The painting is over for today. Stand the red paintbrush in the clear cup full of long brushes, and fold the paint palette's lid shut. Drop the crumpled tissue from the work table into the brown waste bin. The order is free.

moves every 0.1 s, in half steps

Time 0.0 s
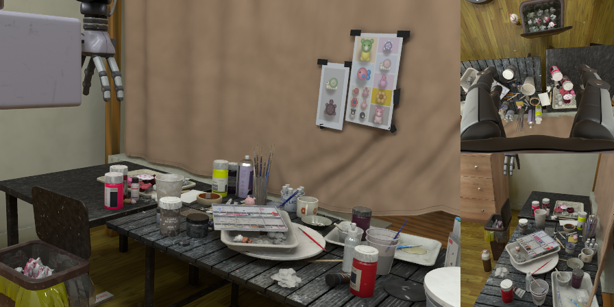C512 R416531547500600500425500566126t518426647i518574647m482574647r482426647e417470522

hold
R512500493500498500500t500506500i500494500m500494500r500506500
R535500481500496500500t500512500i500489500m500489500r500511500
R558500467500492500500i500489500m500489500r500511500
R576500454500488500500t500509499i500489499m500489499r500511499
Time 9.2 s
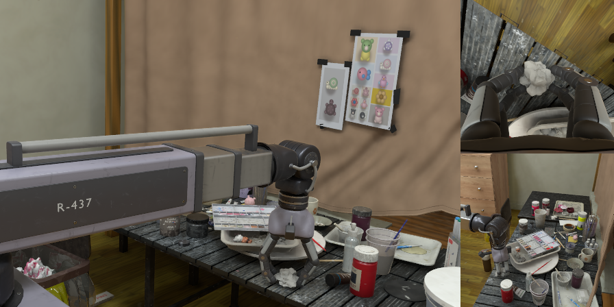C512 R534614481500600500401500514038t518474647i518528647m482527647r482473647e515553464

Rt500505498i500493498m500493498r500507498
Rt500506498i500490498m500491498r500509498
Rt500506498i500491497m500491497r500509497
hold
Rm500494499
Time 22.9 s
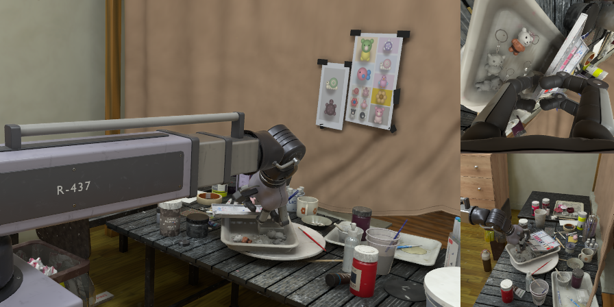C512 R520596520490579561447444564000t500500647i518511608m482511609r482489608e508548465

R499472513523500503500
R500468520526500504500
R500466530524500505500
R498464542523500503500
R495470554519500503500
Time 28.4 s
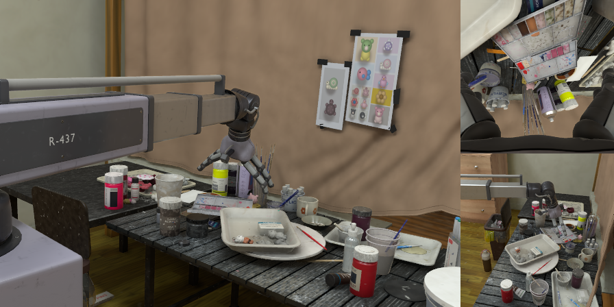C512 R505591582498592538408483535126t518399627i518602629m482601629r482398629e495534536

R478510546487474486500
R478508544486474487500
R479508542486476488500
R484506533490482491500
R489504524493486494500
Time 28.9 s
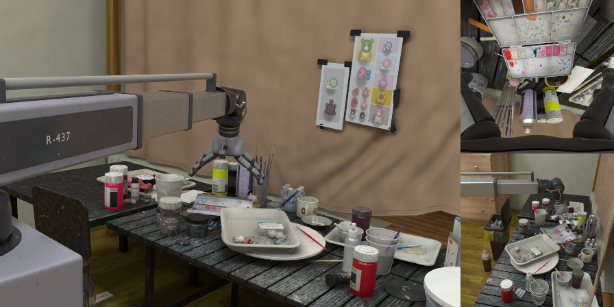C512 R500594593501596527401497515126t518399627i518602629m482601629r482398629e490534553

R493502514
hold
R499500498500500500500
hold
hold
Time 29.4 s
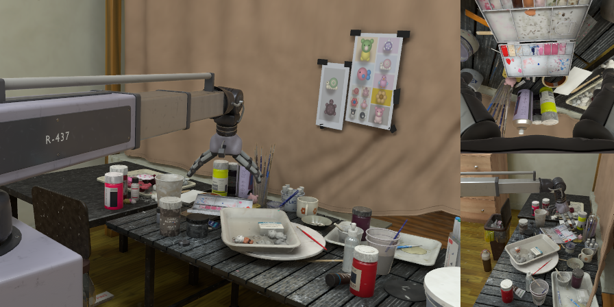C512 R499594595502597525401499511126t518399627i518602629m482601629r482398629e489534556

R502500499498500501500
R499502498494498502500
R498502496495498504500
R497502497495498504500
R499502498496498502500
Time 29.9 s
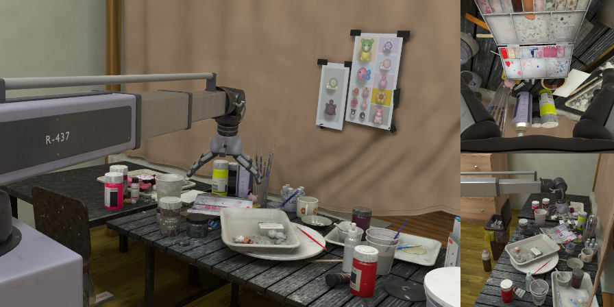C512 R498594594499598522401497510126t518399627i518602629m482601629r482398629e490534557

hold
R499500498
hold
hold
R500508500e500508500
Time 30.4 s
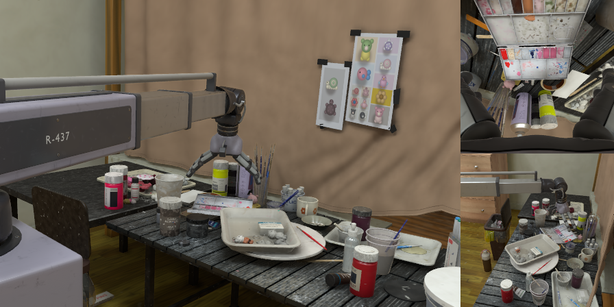C512 R498594594499598521401497510126t518399627i518602629m482601629r482398629e490534557

R500522500e500522500
R501540502e501536502
R501550502e500544504
R500554500e499544503
R499548498e500542500
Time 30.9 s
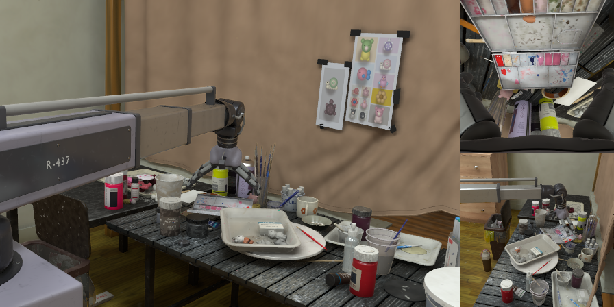C512 R498604594499598521401497510126t518399627i518602629m482601629r482398629e490544558

R500538500e501540497
R500520500e501520497
hold
R500498500
hold
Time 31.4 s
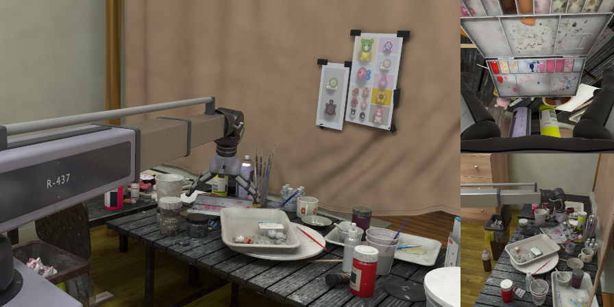C512 R498609594499598521401497510126t518399627i518602629m482601629r482398629e490549557

hold
hold
R500510500e500510500
R500524500e500524500
R500538500e500536500
R500538500e500538500
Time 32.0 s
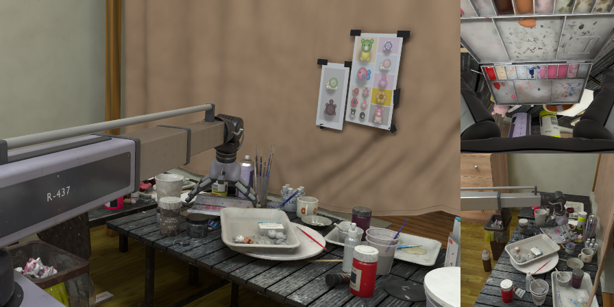C512 R498615594499598521401497510126t518399627i518602629m482601629r482398629e490553557

R500528500e500528500
hold
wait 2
R500500500
hold
Rt500504503i500495503m500495503r500505503
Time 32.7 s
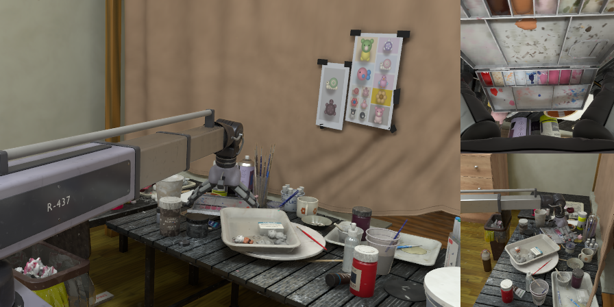C512 R498617594499598521401497510126t518399627i518602629m482601630r482398629e490557557

Rt500510508i500489506m500489506r500511506
Rt500512510i500487508m500487508r500513508
Rt500512510i500488508m500489508r500512508
Rt500502500i500496503m500495503r500504503
Rt500506503i500487508m500486508r500513508
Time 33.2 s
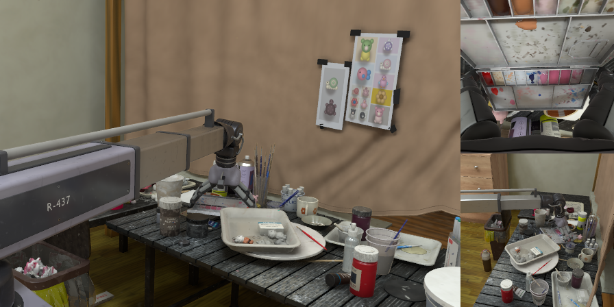C512 R498617594499598521401497510126t518406633i518595634m482594634r482406634e490557557

Rt500511505i500478511m500477511r500521511
hold
hold
Ri500480510m500480510
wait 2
R501500502
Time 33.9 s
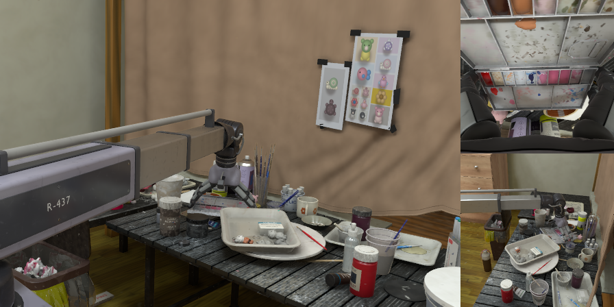C512 R498617594499598521401496510126t518406633i518593634m482593635r482406634e490557557

R501492502e500490500
R500482500e500480500
R500478500e499478498
R500490500t500514507i500478508m500478508r500523508e498488501
R500496500t500499501i500508497m500508497r500492497
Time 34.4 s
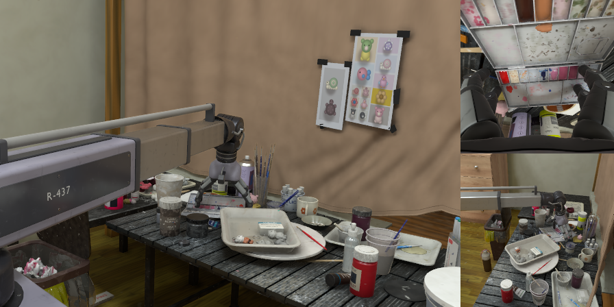C512 R498613594499598521401497510126t518420641i518572644m482570645r482428645e490553557

Rr500488495
Ri500516494m500515495r500485494
Ri500506497r500494497
Rt500499500i500501499r500498499
hold
hold
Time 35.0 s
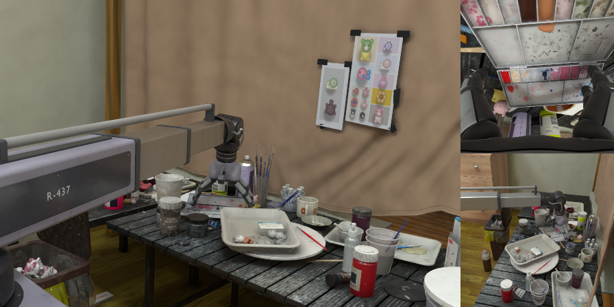C512 R498613594499598521401497510126t518414639i518586639m482586640r482414639e490553557

R500496500
R500482500e500482500
R500464500e502466499
R500450500e501456497
R500444500e502456495
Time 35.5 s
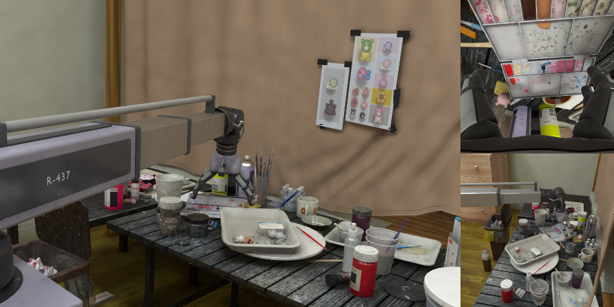C512 R498607594499598522401497510126t518414640i518585639m482586640r482414639e490547557

R500444500e500456496
R500444500e501456497
R500450500e501456502
R500466500e501464506
hold
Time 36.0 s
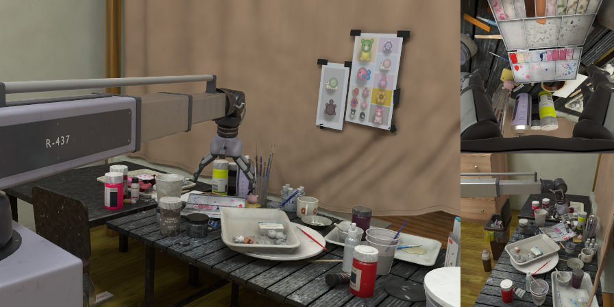C512 R498595594499598522401497510126t518414640i518585639m482586640r482414639e490535557

hold
hold
hold
R501500482498500501500t500503502m500496502r500503502
R501500462497498499500t500508505i500494504m500493504r500508505
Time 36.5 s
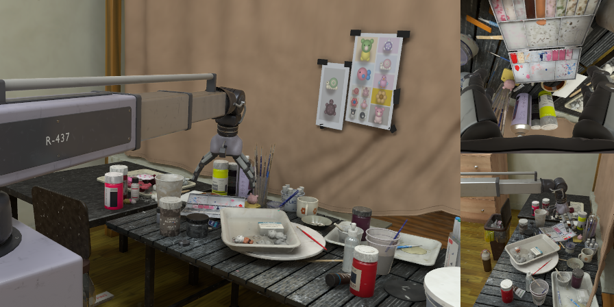C512 R498595593499598521401497510126t518414640i518585639m482586640r482414639e490535556

R502502443495498498500t500511507i500490507m500493504r500512507
R503502431493498499500t500504502i500490506m500495503r500506503
R504502427493496499500t500502501i500496503m500495503r500505503
R503502431494496496500t500501500i500496502m500495502r500503501
R502502449495498498500m500496503r500503502
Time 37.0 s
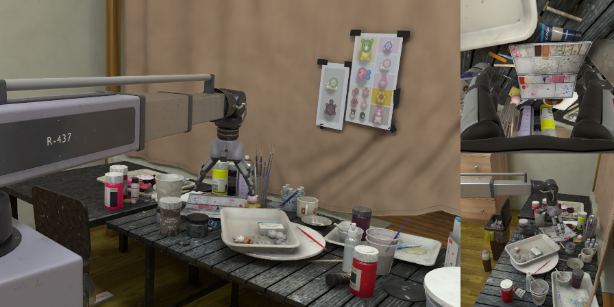C512 R499595574500599516400499507126t518423645i518577645m482577645r482424646e489535542

R500500465t500502501r500502501
R501500482497500499500t500503501i500492503m500494502r500506502
Rt500509503i500483505m500484505r500516505
Rt500501501i500501500m500500499r500499500
Ri500505498
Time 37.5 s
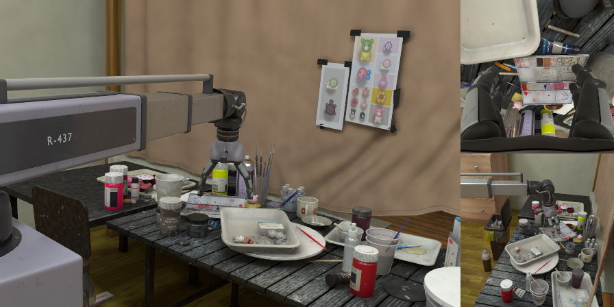C512 R499595569501599514400500507119t518430648i518565650m482566649r482435649e489534538

Rt500501499m500508497r500497497
Rt500508502r500509502
Rt500528507r500512503
Rt500533506r500513503
Rt500536502r500510501
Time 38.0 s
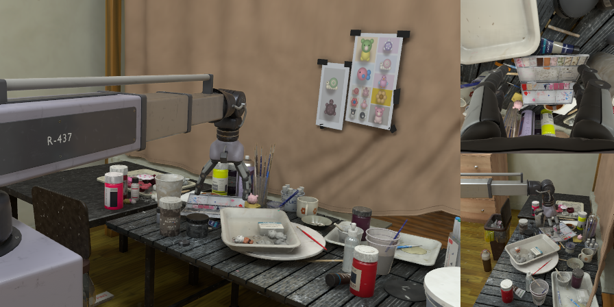C512 R499595570501599514400500507107t518451653i518574646m482573646r482439650e489534538

Rt500539495r500507500
Rt500538490r500506499
Rt500536485r500506499
Rt500533479r500506499
Rt500529474r500507499
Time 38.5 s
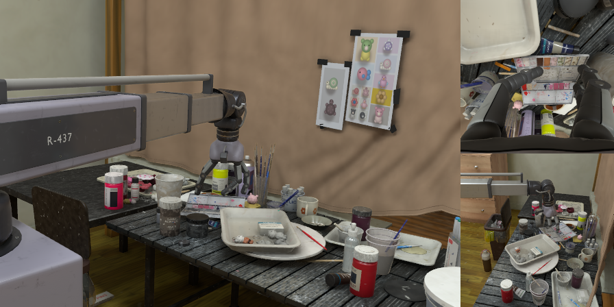C512 R499595570501599514400500507056t518502641i518574646m482573646r482450649e489534538

Rt500522472r500507498
Rt500513476r500507498
Rt500506486r500506498
Rt500502495
R500500500500508500500t500500501
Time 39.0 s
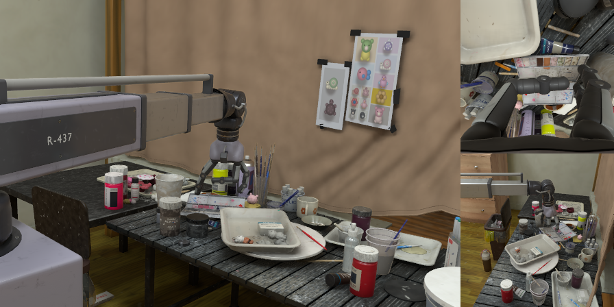C512 R499595570501599514400500507028t518530607i518574646m482573646r482460647e489534538

R500500500501516502500t500499500
R498500501503524501500t500500498
R498500501503532501500t500500497
R498500501503534501500
R501500502505536502500
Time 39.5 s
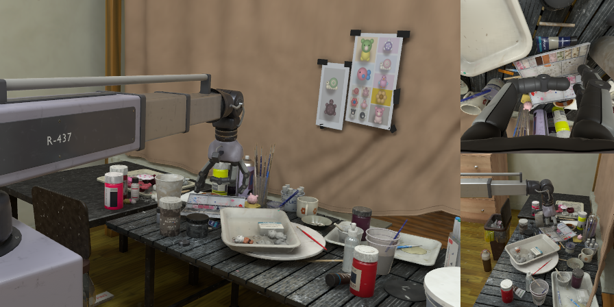C512 R499595570503599515405499530028t518530605i518574646m482573646r482460647e487534537

R499500503505536502500
R499498503505534502500
R498498501504534500500
R498498501503534503500
R499498503503534503500
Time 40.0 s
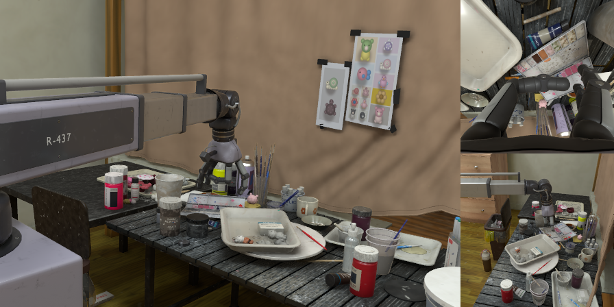C512 R499595570507598518420495560028t518530605i518574646m482573646r482460647e485535536

R499498503505534502500
R496498502505534502500
R498498501505534502500
R499498503506534504500
R499498503508534503500
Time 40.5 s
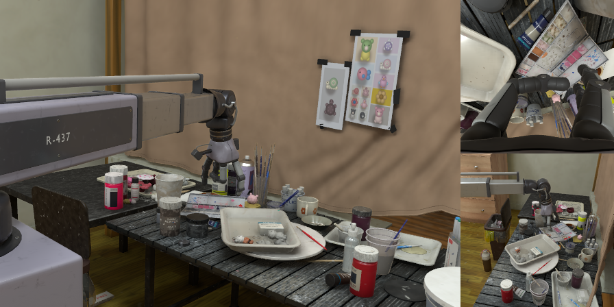C512 R499594571511597520444489582028t518530605i518574646m482573646r482460647e483534535

R498498501508534503500
R498498501506534504500
R499498503506534504500
R499498503508534503500
R500498500508534503500
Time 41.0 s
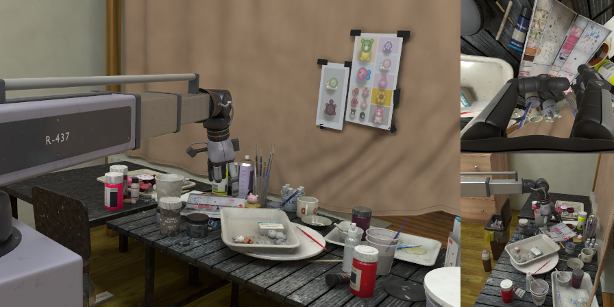C512 R498594572514596523474482595028t518530605i518574646m482573646r482460647e480534534

R500498500508532503500
R499498503508532503500
R499498503509534505500
R498498501509534505500
R498498501509532505500
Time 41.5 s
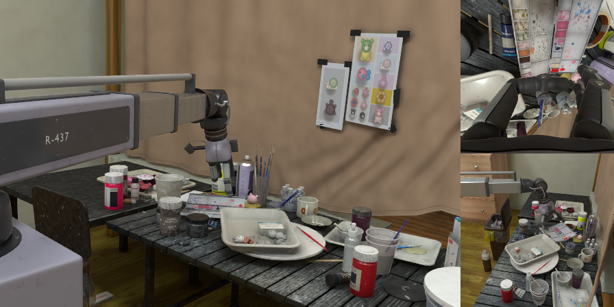C512 R498593572518595525506474596028t518530605i518574646m482573646r482460647e478534533

R498498501509532505500
R499498503509534505500
R497498503509534505500
R497498503510532504500
R498496501510532504500
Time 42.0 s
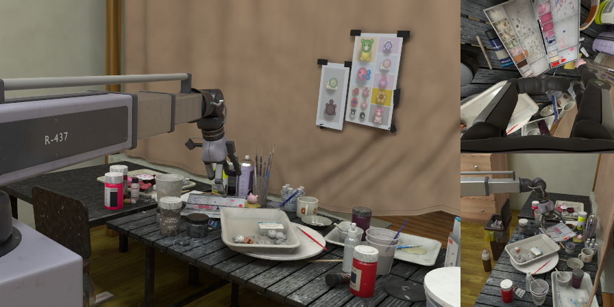C512 R498592573522594527537467587028t518530605i518574646m482573646r482460647e476535533

R500496500509530505500
R500498500506524504500
R498498501505516502500
hold
hold
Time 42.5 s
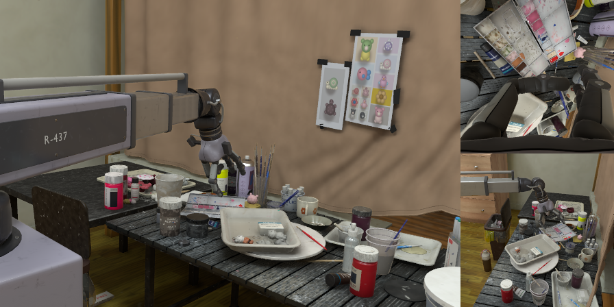C512 R497592573524593528554463576028t518530605i518574646m482573646r482460647e474534532

R502500499500500500500
hold
R500502500
R500510500e501510502
R500524500e501524502
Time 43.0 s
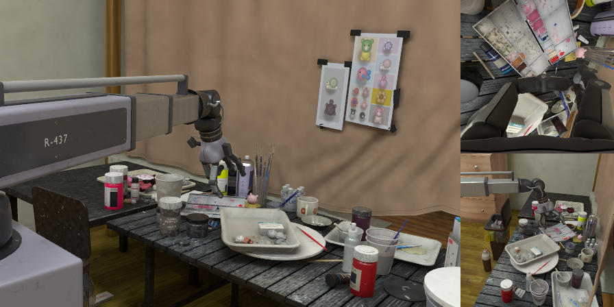C512 R498593573524593528554463576028t518530605i518574646m482573646r482460647e474535532

R500540500e502536504
R500554500e504544505
R501556502e505544507
R501556502e504542505
R500554500e501544502
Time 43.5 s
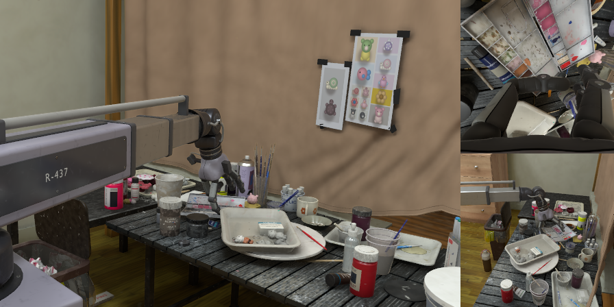C512 R498606573523594527554465577028t518530605i518574646m482573646r482460647e475547533

R499546498e498542496
R500534500e495536493
hold
hold
Rr500497501
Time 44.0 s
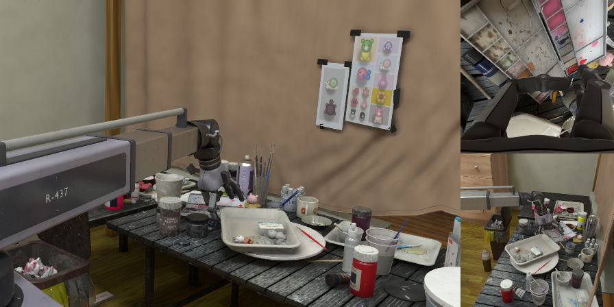C512 R498611573524593528554463576028t518530605i518574646m482573646r482462646e474554532

Rr500496501
Rr500495501
R501502502r500494501
R503504507497500503500r500494501
R505504513r500493501
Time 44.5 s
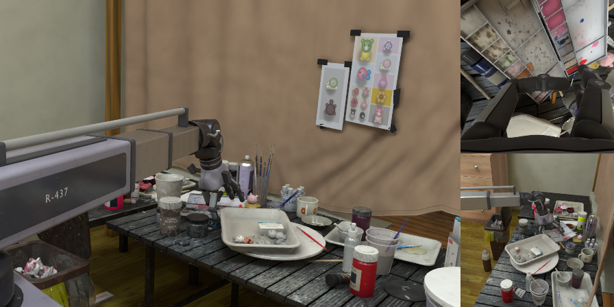C512 R498612574523594526554465577028t518530605i518574646m482573646r482461647e475554533

R504500514502500499500
R499496509507500495500r500493500
R499494507508500494500r500495500
R498492505508502494500r500498500
R496492502508502494500r500502500
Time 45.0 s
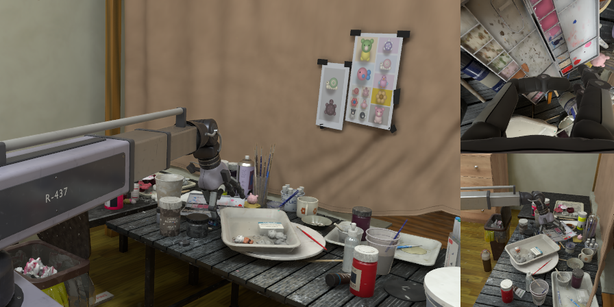C512 R498610575527591530553460575028t518530605i518574646m482573646r482456647e474554534

R498490501508500494500r500507500
R498488501510500493500r500506500
R498488501509500492500r500503500
R497488499509500492500
R497486499511500491500
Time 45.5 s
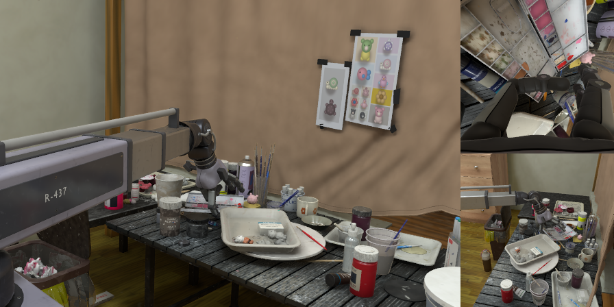C512 R498607576533586538550450571028t518530605i518574646m482573646r482461647e470554529

R496484502511498491500
R496482502513498490500
R496480502513496490500
R497480503513494490500
R497482503512492493500
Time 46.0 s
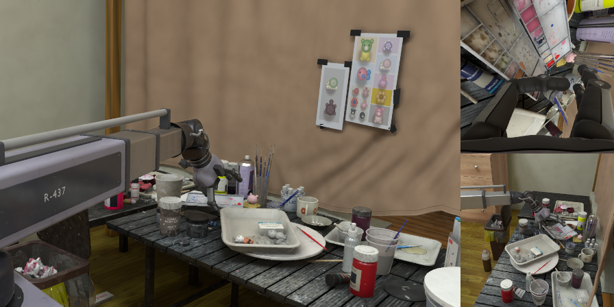C512 R497602577539578548543438566028t518530605i518574646m482573646r482460647e466554523

R495482504513492495500
R496482506513490495500
R498484505511488495500
R499484507512488497500
R497484508512488497500
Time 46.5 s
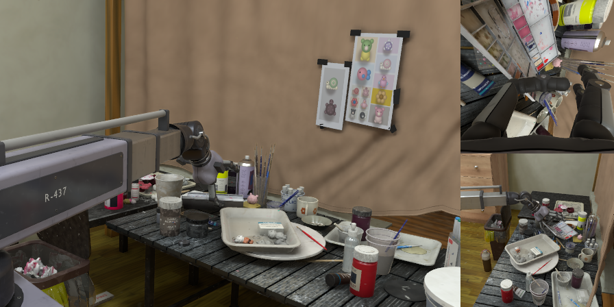C512 R496597579536570562533428562028t518530605i518574646m482573646r482460647e466554517

R497484508512488497500
R498484510512488497500
R498484512511488500500
R498486512511486500500
R500486511509486501500
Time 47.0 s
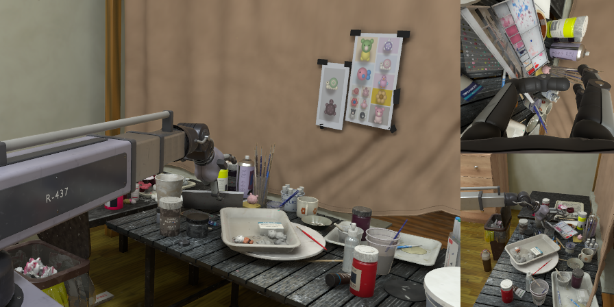C512 R495593582529563572524422558028t518530605i518574646m482573646r482460647e469554514

R501488513510486502500
R500488515508486503500
R500488515508486503500
R501488517507488501500
R501490517507490501500
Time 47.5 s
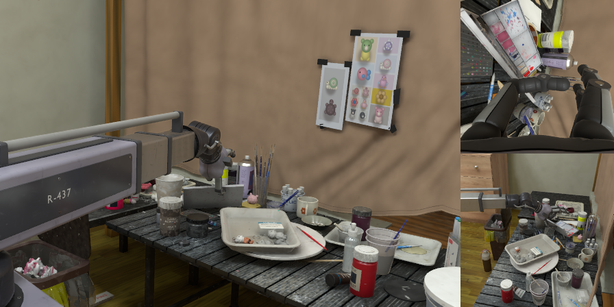C512 R495589586518557580519418554028t518530605i518574646m482573646r482460647e474554514

hold
hold
R500500500
hold
R500502500498498501500
R500506500496492500500
